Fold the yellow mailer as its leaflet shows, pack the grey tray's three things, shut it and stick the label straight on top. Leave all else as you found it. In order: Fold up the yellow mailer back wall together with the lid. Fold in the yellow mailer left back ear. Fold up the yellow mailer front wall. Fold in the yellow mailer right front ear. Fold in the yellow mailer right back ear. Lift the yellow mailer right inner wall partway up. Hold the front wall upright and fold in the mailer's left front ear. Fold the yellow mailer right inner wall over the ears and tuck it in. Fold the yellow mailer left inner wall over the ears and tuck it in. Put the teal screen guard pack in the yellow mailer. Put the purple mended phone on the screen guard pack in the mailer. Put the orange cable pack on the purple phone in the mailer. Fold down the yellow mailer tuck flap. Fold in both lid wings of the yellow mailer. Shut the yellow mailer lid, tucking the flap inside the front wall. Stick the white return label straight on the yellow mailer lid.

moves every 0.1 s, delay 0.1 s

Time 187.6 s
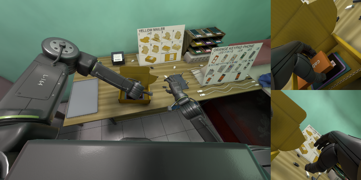C557 R546613332482571568482430569050t512508605i517571605m503571605r490571602l477573592e597609222 L501630330500600502500502400043t512490604i518434605m504434605r489434602l477436592e436548311 E501557

hold
L500510502t500486499i500507500r501502500
L500522505
L500531507e508521500
L499532507e510519500
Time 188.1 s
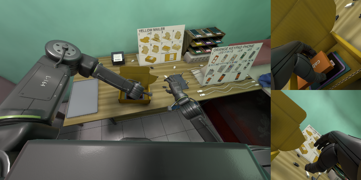C557 R546613332482571568482430569050t512508605i517571605m503571605r490571602l477573592e597609222 L501634331500600502500502400043t512490605i518435605m504434605r490434602l477436592e436550312 E501557

L499526504e509515500
L499518502e504514499
L499510500t501485498e501510499
Le500506499
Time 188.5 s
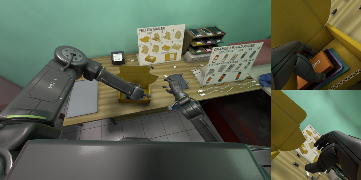C557 R546613332482571568482430569050t512508605i517571605m503571605r490571602l477573592e597609222 L501643333500600502500502400043t512490605i518435606m504434605r490434602l477436592e439556311 E501557

hold
hold
L499500499500499500500
hold
hold
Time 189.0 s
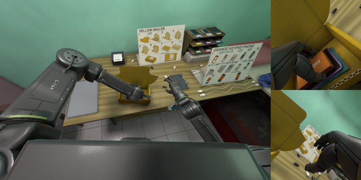C557 R546613332482571568482430569050t512508605i517571605m503571605r490571602l477573592e597609222 L501644333500600502501502400043t513490605i518435606m504434605r490434602l477436592e439557311 E501557

hold
Lt500493500i500503500m500502500r500501500
Lt501500500i500501500m500501500r500501500
Lt500501500i500499500m500499500r500499500l500499500
Lt500501500i500498500m500498500r500498500l500498500
Lt500501500i500497500m500497500r500497500l500497500
Lt500502500i500497500m500497500r500496500l500497500
Lt500507500i500492500m500492500r500492500l500488499
Lt500505500
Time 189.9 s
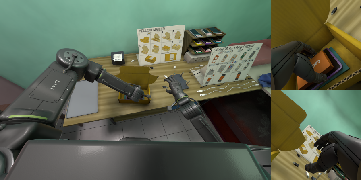C557 R546613332482571568482430569050t512508605i517571605m503571605r490571602l477573592e597609222 L501644333500600502501502400049t513493605i518431606m504431605r490431602l477433592e439557311 E501557

Lt500503500l500492499
hold
hold
hold
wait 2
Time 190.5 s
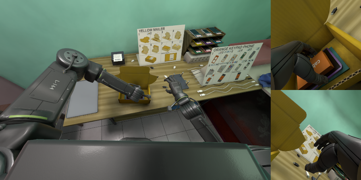C557 R546613332482571568482430569050t512508605i517571605m503571605r490571602l477573592e597609222 L501644333500600502501502400060t513497605i518424606m504424605r490424602l477422591e439557311 E501557

L500499499
L500497499
L500493499
L499489499
L499489499
hold
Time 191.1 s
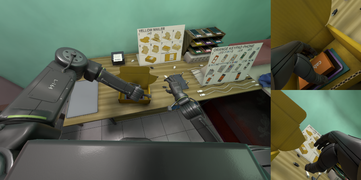C557 R546613332482571568482430569050t512508605i517571605m503571605r490571602l477573592e597609222 L501641333500600502501502400060t513497605i518424606m504424605r490424602l477422591e438556311 E501557

hold
hold
hold
Rt500504500i500494500m500494500r500494500l500495500 L485485497504501500500i500499500r500502500l500502501e489486500
Rt500510500i500489500m500489500r500489500l500489500e501501501 L470471494507501500500t500495500i499501500m500501500
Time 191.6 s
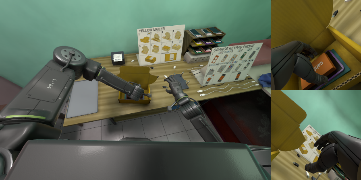C557 R546613332482571568482430569050t512508605i517571605m503571605r490571602l477573592e597609222 L501640333500600502501502400060t513497605i518424606m504424605r490424602l477422591e438555311 E501557

Rt500510500i500489500m500489500r500489500l500489500 L450461491t500499500m500502500
Rt500509500i500495500m500495500r500495500l500496500 L439461490t500498500i499500500m500501500
Rt500504500i500497500m500497500r500497500l500497500 L436473491499500500500t500493500i500503500m500503500
Rt500502499i500498500m500499500 L441487493496500500500t500500499i500499500m499500500e442481477
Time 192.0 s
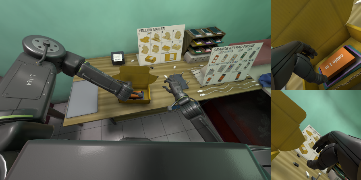C557 R546613332482571568482430569029t513518605i517560605m503560605r490560602l477562592e597609223 L486628330500600508500508400057t513495605i517425606m504426605r490426602l477424591e426546309 E501557

Rt501510497i500493498m500496499 L454503496494500500500t500495500i500502500m500502500
R498497500t500501500i500499500m500499500 L468514497495499501500t500503500m499500500e472506487
R485484502497496499500 L482518498i500501500
R470470504493492498500i500503501 L492517498m500499500
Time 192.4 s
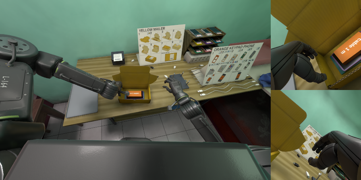C557 R546612332482571568482430569021t513523604i517556605m503558605r490559602l477561592e597609223 L471629329500600503501503400053t513492605i517427606m503427605r490426602l477424591e410542302 E501557

R459460505491488497500 L497512499t500502500
R455458506490488497500
R453461508493493497500
R451465511497499498500 Le496509498
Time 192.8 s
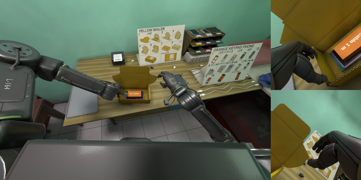C557 R531599334477578558471438573025t512520605i517558605m503558605r490559602l477561592e600607246 L470632329500600501501501400056t513495604i517427606m503426605r490426602l477424591e408545302 E501557

R451472515503507500500
R451478518507512501500e429530538
R452482520510517503500e422528527
R455485520511518503500
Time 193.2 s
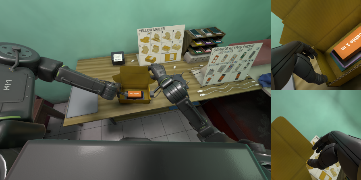C557 R517592339482576562478435573025t512520605i517558605m503558605r490559602l477561592e585614257 L470632329500600501501501400056t513495604i517427606m503426605r490426602l477424591e407546301 E501557

R468489514509513503500
R482494507
Lt499500500
R500499499501501500500
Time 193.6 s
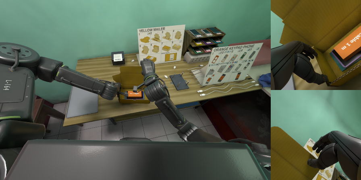C557 R507589344489570571490428569025t512520605i517558605m503558605r490559602l477561592e565619262 L470632329500600501501501400056t513495604i517427606m503426605r490426602l477424591e408547301 E501557

R501499499
hold
hold
R500505507
R501509513
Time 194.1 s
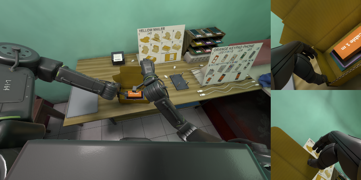C557 R507588344490569571490428569025t512520605i517558605m503558605r490559602l477561592e565620262 L470632329500600501501501400056t513495604i517427606m503426605r490426602l477424591e407547301 E501557

R502514514
R501516509 Lt499501501
R501512504
R500506501
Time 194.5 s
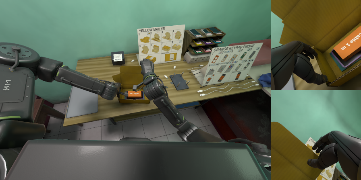C557 R508593348490569571490428569025t512520605i517558605m503558605r490559602l477561592e565620261 L470632329500600501501501400056t513495605i517427606m503426605r490426602l477424591e407546301 E501557

Lt498501500
hold
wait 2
Rt500506500i500495500m500495500r500495500l500495500
hold
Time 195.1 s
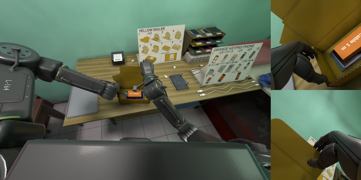C557 R508594348490569571490428569025t512520605i517558605m503558605r490559602l477560592e565620261 L470632329500600501501501400056t513495605i517427606m503426605r490426602l477424591e407546301 E501557

Rt500506500i500495500m500495500r500495500l500495500
R500500499t500506500i500494500m500495500r500495500l500494500
Rt500505500i500494500m500495500r500495500l500494500
Rt500505500i500494500m500495500r500495500l500494500
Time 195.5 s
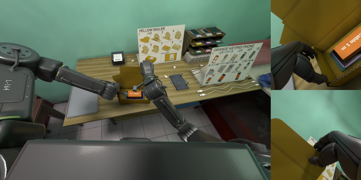C557 R508594348490569571490428569013t513527605i517553606m503552605r490553602l477555592e565620261 L470632329500600501501501400056t513495605i517427606m503426605r490426602l477424591e407546301 E501557

Rt500501500i500499500m500495500r500495500l500494500
Ri500500499m500495500r500495500l500494500
Rt500500499m500495500r500495500l500499500
Rt500508498i500494499m500499500r500495500l501498499 Lt499501500
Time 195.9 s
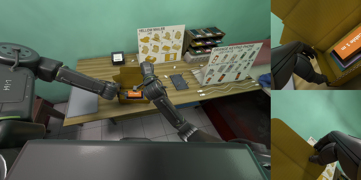C557 R508594348490569571490428569008t513528605i518551606m503546606r490546602l476548593e565620261 L470632329500600501501501400056t513495605i517427606m503426605r490426602l477424591e407547301 E501557

Rt502520493i500489497m500497498l502497499 Lt499501499
Rt503530487i499484494m501495496
Rt504531484i499483493m501493496r501494497
Rt503530484m501493496
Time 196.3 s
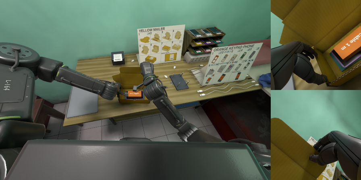C557 R508594348490570571490428569002t513532605i518547605m503544605r489544603l476548592e565620261 L470632329500600501501501400056t513495604i517427606m503426605r490426602l477424591e407547301 E501557

Rl501496499
Rt502526487i497488495m500494497
R500502495505500501500t501521491i497491497m500496498r501496498 Lt498501501i501500499
R500507485513500502500t501522490i497490496
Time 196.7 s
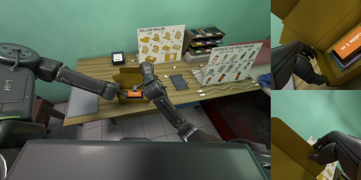C557 R508594348490570571490428569000t514532604i520546605m504544604r490543602l477547592e565620261 L470632329500600501501501400056t513495604i517426606m503426605r490426602l477424591e407547301 E501557

R501513480522501503500t502525488i498488495m500495497
R502519480528501504500t502528486i498486494m500494497l502496499e496514438
R502524484532501505500t502528485i499485493m500493496e492510442
R502533491531500504500t503529484r500496498l501496499e497505461
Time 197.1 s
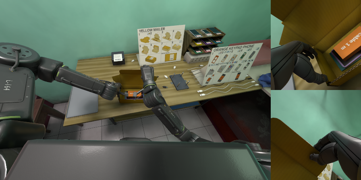C557 R508596343488550586493413549000t513534604i517547605m504545605r490544603l476549593e566624245 L470632329500600502501502400054t514493605i518427605m503426605r490426602l477424591e408547302 E501557

R501540496529499503500t503527485 Lt496503500
R499540500525498503500
R499535503521498503500 Lt496503500
R499524503514498502500 Lt497503500i500500501
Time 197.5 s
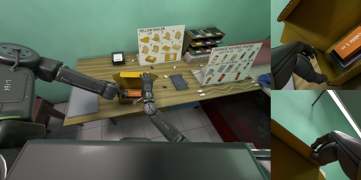C557 R508605342488523596497403523000t514534604i523544604m504544604r489544602l478545592e568623242 L470632329500600501501501400055t513494605i518427605m503426605r490426602l477424591e407547302 E501557

R499515502507499501500
hold
hold
hold
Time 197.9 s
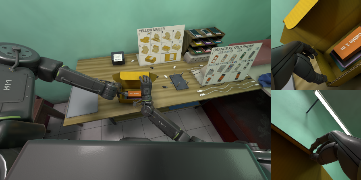C557 R508609342487508599498400508000t514533604i523544604m504546604r489545602l477545592e570622248 L470632329500600501501501400055t512494605i518426606m503426605r490426602l477424591e407547302 E501557

Rt502523489m500493497r501496498l500499500 Lt499501500i500501500m500502500r500502500l500502500
Rt501509496i497496498m500497499r500498499 Lt500497500i500503500m500505500r500505500l500505500
Rt500499500i500501500m500501500r500501500l500501500 Lr500505500
Rt500499500i501501500m500501500r500501500l500502500 Lt500497500i500503500m500505500r500505500l500504500
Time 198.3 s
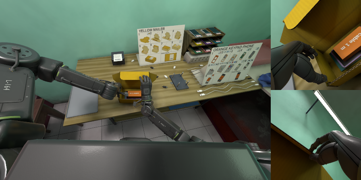C557 R508609342486509599499400508001t514533604i523545604m503547604r489546602l477544592e570622247 L470632329500600501501501400053t513494605i518428606m503429605r490429602l477428592e407547302 E501557

Rt500499500i502502500m500502500r500502500l500503500 Lt500496500i500504500m500504500r500504500l500503500
Rt500498500i501502500m500502500r500502500l500504500
Rt500494500i501505500m500505500r500504500l500505500 Lt500495500i500504500m500502500
Rt499488500i497513501m500512501r500513499l500512500
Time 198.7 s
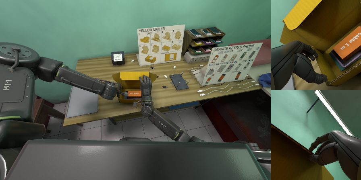C557 R508610342486510599498401510005t514531604i525547604m503549604r489548602l478547592e570622247 L470632329500600501501501400049t513494604i518432606m503433605r490433602l477432592e407546302 E501557

Rt499485500i495518500m500519500r501520499l498516500
Rt499487500i492521499m500518499r500518499l499515500 Lt500494500
Ri493516499m501515499r501511499l500507500 L499504500501500500500t500497500m500501500
Ri493509499m500502500r500501500l500505500 Lt500492500i500504499m500502499
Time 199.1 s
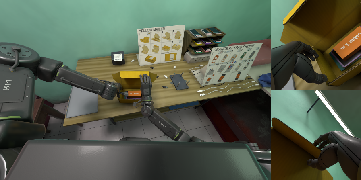C557 R508610342486511598498401510036t513517604i520566605m503567605r489566602l476563592e570622247 L470632329500600501501501400048t513494604i518433606m503434605r490434602l477432592e407547302 E501557

Ri499497501m500496501r500497501l501503500 Lt500486499i500507499m500503499
Ri502493501m500493501l500503500 Lt500483499i499508499m500503499
Ri503493501r500497500
Rm500496500r500497500l500499500 Lt500495500i500495500m500498500
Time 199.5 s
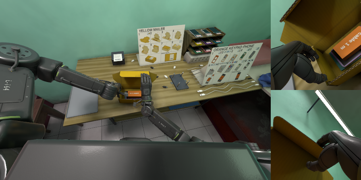C557 R508610342486511598498401510043t513513604i517569605m504568605r489568602l477569592e570622247 L470632329500600501501501400038t513489604i517440605m504437604r490434602l477432592e407547302 E501557

R500500500i500497500r500497500 Lm500497501
R500496498497500500500i500497500m500497500 L500504500
R500496498496500500500i500497500m500497500l500499500 Lt500501501
Ri500497500m500497500r500498500 Lt500501501
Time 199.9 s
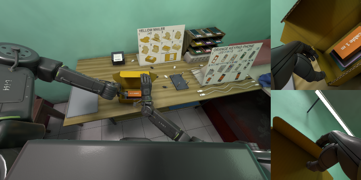C557 R508610342486511598498401511041t513513604i517567605m504567605r489566602l477568592e570622246 L470632329500600501501501400039t513486604i518435605m503435605r490434602l477432592e407547302 E501557

hold
hold
R500500500 L500500500500500500500
Lt499502501
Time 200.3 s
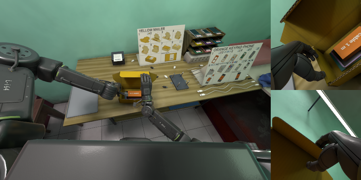C557 R508609341486514598498401514039t513513604i517565605m504565605r489565602l477568592e570623245 L470632329500600501501501400039t513486604i518434605m503435605r490434602l477432592e407547302 E501557

Rr500500499
Ri501499500 Lt500502500
hold
Rm499499499r500501500
R500495497496500499500 L500502499t500502500
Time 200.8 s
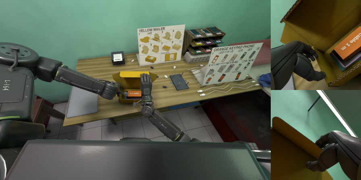C557 R508609341486514598498401514039t513513604i518565605m504565605r489565601l477568592e570623244 L470632329500600501501501400040t513487605i518434605m503435605r490434602l477432592e407546301 E501557

R500488493491500499500 L501503499501500500500
R500480490484500498500 L501504499
R501474488479500497500e478505468 Lt500502500
R509470487476500497500i499500500m501501500e487503476
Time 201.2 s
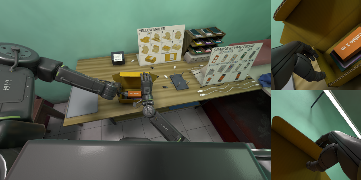C557 R508606339487526596497403526039t513513604i518565605m503564605r489566602l477568592e568623240 L470632329500600501501501400040t512487605i518434605m503435605r490434602l477432592e407547301 E501557

R520469486476499497500m501501501e508499492
R534478488475498497500e536492509
R547489493473497498500i500501500 L500503499
R556503502471496499500 L494493500503501499500
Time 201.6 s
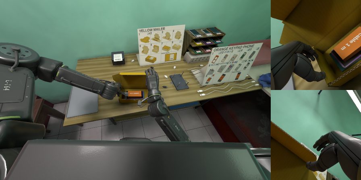C557 R516597336488551585494414551039t513513604i517565605m504565605r489566602l477568592e569623235 L471632329500600501501501400040t513487604i518434605m503435605r490434602l477432592e407547302 E501557

R560513511470495501500e549479519 L486480502507504496500e470499480
R555520523470495502500e568459533 L469469508514507492500e440509454
R546524532472495503500 L451466513521511487500t500499500e421521425
R534524543475497504500 L447469524524511487500
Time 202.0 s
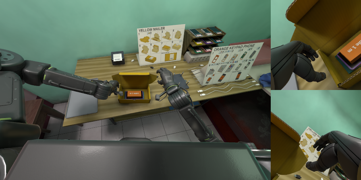C557 R534602340483576562490436576040t513513604i518566605m504565605r489566602l477568592e589615242 L465625331506599510496510401042t512489605i518434605m504435605r490434602l477432592e398546295 E501557

R521525550479498505500 L455473538523508489500
R505521548484499505500 L472477551518504492500
R492517541489499504500 L488480559513501494500
R488510527 L502483555509500495500e513500518
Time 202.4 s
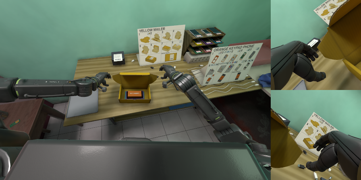C557 R541611355478588542491455589040t513513604i518566605m504565605r489566602l477568592e600605258 L452617344519593532490534406041t512488605i518434605m504435605r490434602l477432592e382552276 E501557

R489505513497500501500 L514486545507500496500e519499526
L516490528
hold
L506497504501499500500
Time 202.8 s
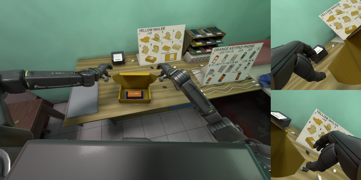C557 R537613360477589539491459591040t513513604i518566605m504565605r489566602l477568592e595605265 L455613358523590538491541409041t512488605i518434605m504435605r490434602l477432592e386551281 E501557

hold
hold
hold
hold
hold
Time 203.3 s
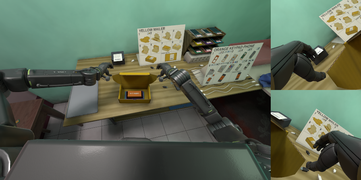C557 R537613360477589539491458591040t513513604i518566605m504565605r489566602l477568592e595605265 L456612359523589539492541409041t512488605i518434605m504435605r490434602l477432592e387551283 E501557

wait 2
R495499498500499500500 L504500497
R490500496 L507500494500499500500
R488501491 L509501488
R490502484 L509502482
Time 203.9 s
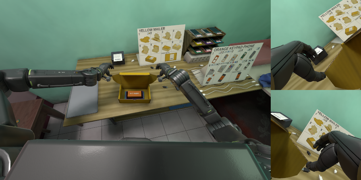C557 R535613359477589539491458590040t513513604i518566605m504565605r489566602l477568592e594606265 L457613358522589539493541409041t512488605i518434605m504435605r490434602l477432592e387551283 E501557

R493503475500501500500 L507502474501498500500
R495503468500503500500 L506502468501496500500
R491504467500505500500 L509503467500495500500
R487504469500506501500t504499500 L513504469500495500500t504500500e504508504
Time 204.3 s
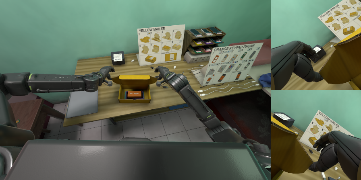C557 R533614351478589539492459591039t509514604i518566605m504565605r489566602l477568592e593608261 L459614350521589540495542409040t509487604i518434605m504435605r490434602l477432592e386553282 E501557

R481505472499503502500 L519505472498498498500t506500501e508507508
R477506476497497505500t508499501 L523506476497503495500t508500501e506504507
R477507484492486512500t507500501 L524506485492513488500t509499501
R479507493487476519500t506500501 L522507494487523481500
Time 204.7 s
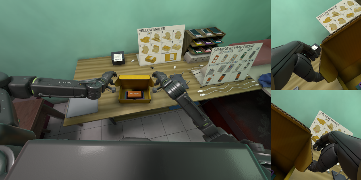C557 R526616342473589536492461592040t512513604i518566605m504565605r489566602l477568592e591612256 L466615341526589537495539408041t512488605i518434605m504435605r490434602l477432592e387556284 E501557

R483506500482468524500 L518507500482532476500
R486505502479464526500 L515505502480536474500t504499500
R492503500486472521500 L510503498486529479500
R497501495496485514500 L505502493496517487500t502498499
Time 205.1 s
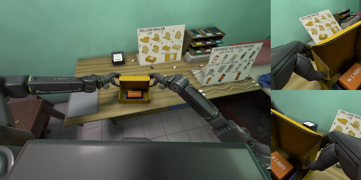C557 R520619341444583501466476591040t515513605i518566605m504565605r489566602l477568592e601601263 L473618340557582504470525408041t515488605i518434605m504435605r490434602l477432592e385554280 E501557

R500503489505495506500t501499500 L502504487505507495500
R500506485510499502500i500499500 L500506484510502498500
R499509485512500500500t500500499 L500509484512500500500t501499500
R499513486513500500500t499500500 L500513486513499500500t500499500i500501501
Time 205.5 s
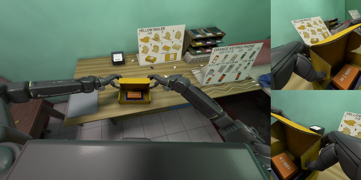C557 R520620338439579505463467587041t515513605i517566605m504565605r489566602l477568592e604600259 L473620337561579506465533412040t515486604i518434605m504435605r490434602l477432592e383563275 E501557

R499515489513500500500t499500500 L501515489513500500500t499500500
R500516491512500500500t499500500 L500516492512500500500
R500516494511500500500i500498500 L500515494511500500500i500502500
R500515495510500500500 L500515496510499500500t499501501
